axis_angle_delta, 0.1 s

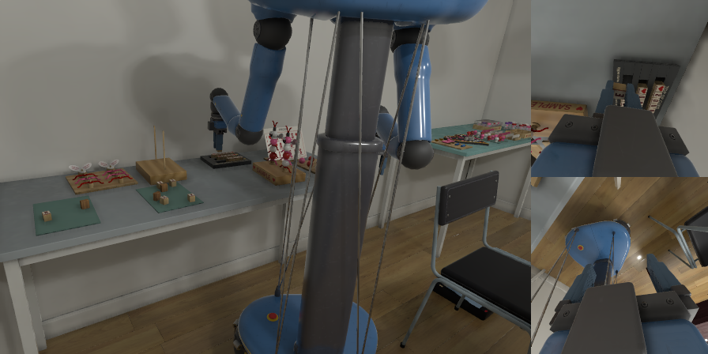R 220 -216 93, 0 0 -100, 0 -100 0, 94. L 486 395 100, 1 1 -100, 93 36 2, 23. Base. Camera -1047 325 512, 94 -10 -34, -8 -100 6

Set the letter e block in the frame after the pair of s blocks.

right position: 0.0 0.0 0.0
left position: 2.9 -1.9 -1.7; rotation: -0.12 0.21 0.97 4.6; gripper: 1.7
base: 0.0 0.0 0.0
